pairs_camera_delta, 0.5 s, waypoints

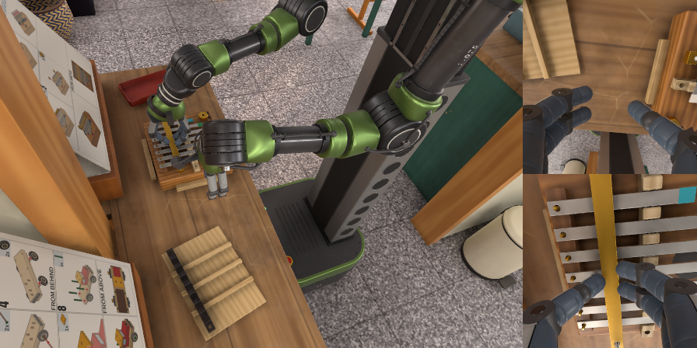R -244 -94 942, -11 58 81, 92 -25 30, 10, tips 0 -13 145, 12 14 146, -12 14 146. L -116 20 813, -12 57 81, -37 -78 50, 35, tips 0 27 146, 12 -25 147, -12 -26 146. Base. Camera 808, 12 -58 -81

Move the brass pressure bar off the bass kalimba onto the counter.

R: position x=+1 y=-9 z=-12 grip=-10 thumb thumb_x=+0 thumb_y=+17 thumb_z=-8 index index_x=+0 index_y=-15 index_z=-6 middle middle_x=+0 middle_y=-16 middle_z=-6 | L: position x=+0 y=+0 z=+0 grip=+1 thumb thumb_x=+0 thumb_y=+0 thumb_z=+0 index index_x=+0 index_y=-1 index_z=+0 middle middle_x=+0 middle_y=+0 middle_z=+0 | base forward=+0 left=+0 turn_left=+0.0
